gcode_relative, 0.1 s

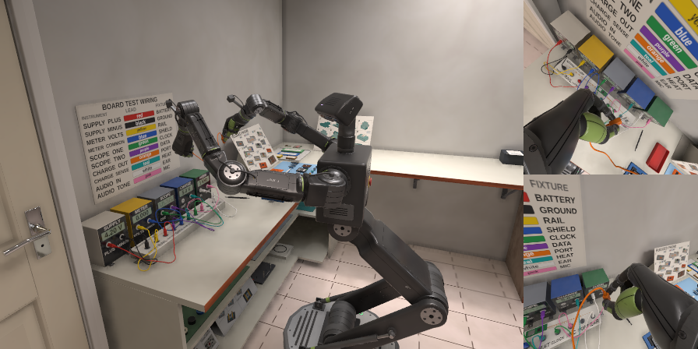R 562 -56 350, 39 30 -87, 70 -71 7, 1, tips 15 35 124, 17 58 125, 7 45 63, -10 43 56, -22 42 51. L 611 150 341, 10 -82 -56, -48 -53 69, 1, tips 15 -36 124, 16 -58 125, 7 -45 63, -10 -43 56, -22 -42 51. Base. Camera -131 1230 665, 35 -88 -32, -93 -37 -2

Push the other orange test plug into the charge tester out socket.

T1 G91 G1 X1.7 Y2.6 Z-9.8 A0.8 B-0.7 C-1.5 S0.0
T2 G91 G1 X-3.0 Y1.4 Z-8.8 A-1.3 B1.3 C0.5 S0.4
